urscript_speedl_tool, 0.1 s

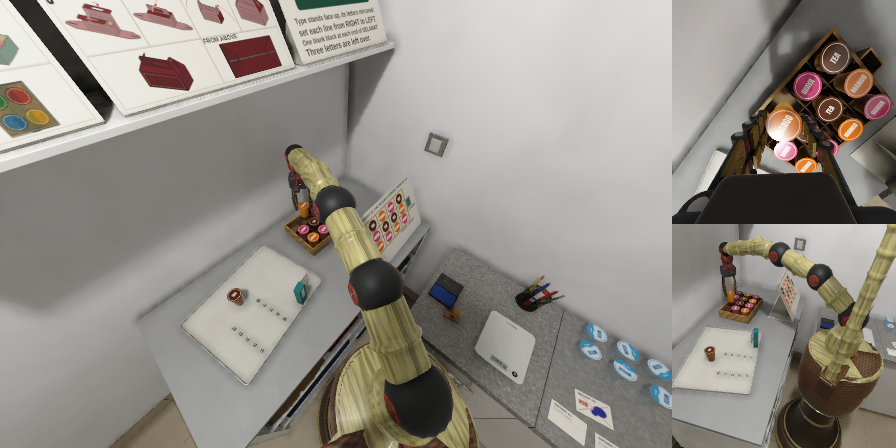R -159 777 798, 1 100 0, 100 -1 2, 52. Base. Camera 1752, 0 76 65, 100 0 0

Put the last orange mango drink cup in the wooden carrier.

speedl(in_tool([-0.006, 0.002, 0.133, 0.00, 0.00, 0.00]), a=5)
rq_move(171)
set_base([0.000, 0.000, 0.00])
